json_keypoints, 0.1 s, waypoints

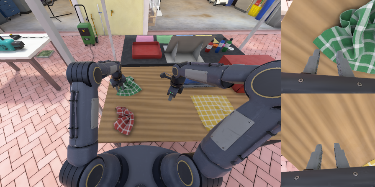R 445 -196 152, 0 1 -100, 87 -50 0, 24. L 595 165 57, 0 0 -100, 57 -82 0, 33. Base. Head 0 52. Camera 49 0 693, 62 0 -78, 0 -100 0
{"right": {"points": [444.9, -196.8, 271.7, 425.7, -185.3, 151.7, 463.8, -207.1, 151.6]}, "left": {"points": [594.9, 164.3, 177.3, 609.9, 142.5, 57.2, 579.6, 186.6, 57.3]}, "base": [0.0, 0.0, 0.000], "head": [-0.001, 0.900]}

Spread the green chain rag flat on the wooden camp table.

{"right": {"points": [444.8, -196.5, 271.9, 425.6, -184.9, 152.0, 463.6, -206.9, 151.9]}, "left": {"points": [593.1, 164.5, 176.3, 605.7, 141.0, 56.3, 580.0, 187.9, 56.3]}, "base": [0.0, 0.5, 0.000], "head": [0.005, 0.898]}
